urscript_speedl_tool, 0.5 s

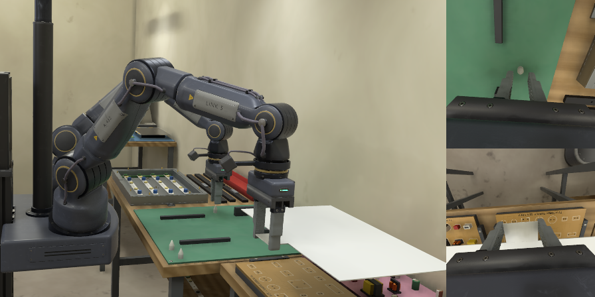R 100 317 956, 0 100 0, -35 0 94, 59. L 0 419 1624, 0 100 0, -34 0 94, 26. Base. Camera 465, 1 15 99, 100 -6 0

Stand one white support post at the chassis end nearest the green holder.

speedl(in_tool([0.000, 0.001, -0.001, 0.00, 0.00, 0.00]), a=5) # right
rq_move(140) # right
speedl(in_tool([0.000, 0.000, 0.009, 0.00, 0.00, 0.00]), a=5) # left
rq_move(195) # left
set_base([0.000, 0.000, 0.000])
